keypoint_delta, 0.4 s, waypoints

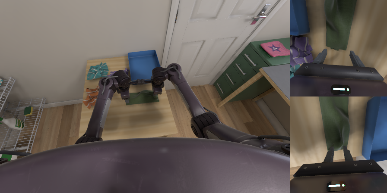R 65 673 412, -3 99 12, -15 -13 98, 30. L -121 671 377, -1 100 7, 15 7 -99, 75. Base. Camera 1509, 0 87 49, 100 0 0

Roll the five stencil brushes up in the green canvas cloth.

R510498509506496471505509472 L497501506503494483504507484 B500500500
